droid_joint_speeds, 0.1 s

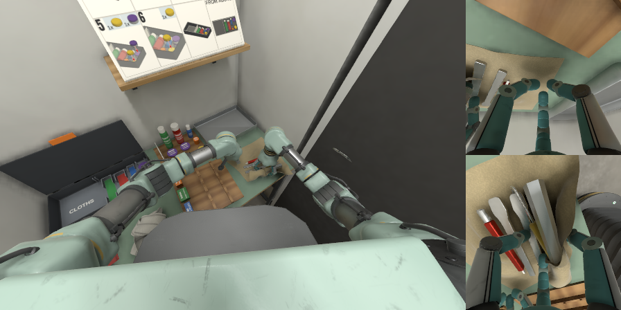R joints 31 21 -36 83 75 -120 -78, 494 -203 821, 0 0 -100, -86 50 0, 48, tips 0 -32 147, 27 16 147, -28 16 146. L joints 49 4 -72 67 54 -76 -15, 573 -60 837, 37 -19 -91, 18 97 -13, 14, tips 0 15 147, 13 -8 147, -13 -7 147. Torso joints 508. Base. Head -5 55. Camera 99 -7 1532, 57 -5 -82, -9 -100 0

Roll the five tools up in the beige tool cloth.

[0.00, 0.00, 0.00, 0.00, 0.00, 0.00, 0.00, 0.66, 0.000, 0.000, 0.000, 0.000, 0.000, 0.000, 0.000, 0.000, 0.000, -0.03, -0.07, -0.02, -0.19, -0.07, 0.17, -0.11, 0.90, 0.000, 0.000, 0.000, 0.000, 0.000, 0.000, 0.000, 0.000, 0.000, 0.000, 0.000, 0.000, 0.00, 0.00, 0.00]
